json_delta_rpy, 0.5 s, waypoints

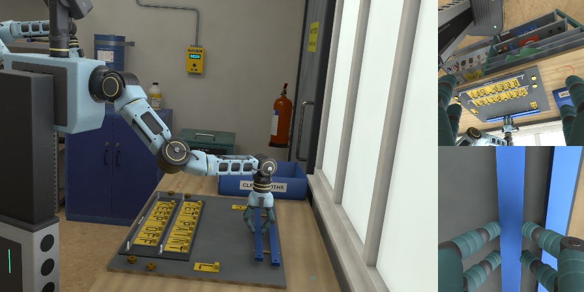R 282 -664 41, 0 -1 -100, 38 -92 0, 17, tips 19 -17 130, 19 17 131, -19 16 130, -19 -17 130. L 302 138 445, -1 -34 -94, 100 0 -1, 112, tips 19 66 131, 19 -66 131, -19 -66 131, -19 66 131. Base. Camera -1061 -1124 652, 88 41 -23, 44 -90 7

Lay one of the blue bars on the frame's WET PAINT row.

{"right": {"position": {"x": -66.1, "y": 162.5, "z": 32.9}, "rotation": {"roll": 0.1, "pitch": 0.0, "yaw": 0.0}, "grip": 0.02, "thumb": {"thumb_x": 0.0, "thumb_y": 23.2, "thumb_z": -11.5}, "index": {"index_x": 0.0, "index_y": -35.3, "index_z": -20.9}, "middle": {"middle_x": 0.0, "middle_y": -32.7, "middle_z": -19.0}, "ring": {"ring_x": 0.0, "ring_y": 33.1, "ring_z": -18.8}}, "left": {"position": {"x": -0.6, "y": 1.4, "z": 0.0}, "rotation": {"roll": -0.1, "pitch": 0.0, "yaw": 0.0}}, "base": {"forward": 0.0, "left": -0.1, "turn_left": 0.0}}
